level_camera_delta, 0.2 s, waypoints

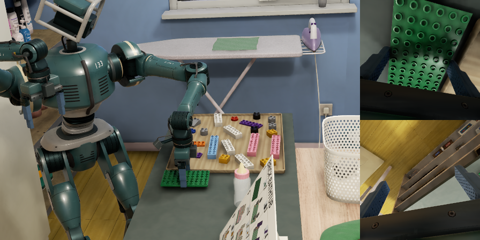R -451 619 1513, 0 100 -1, 62 1 78, 110. L -48 917 1628, 0 100 1, 13 0 99, 94. Base. Camera 945, -3 40 92, 100 7 0

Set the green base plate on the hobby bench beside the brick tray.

R500500500 L499510500500501500490
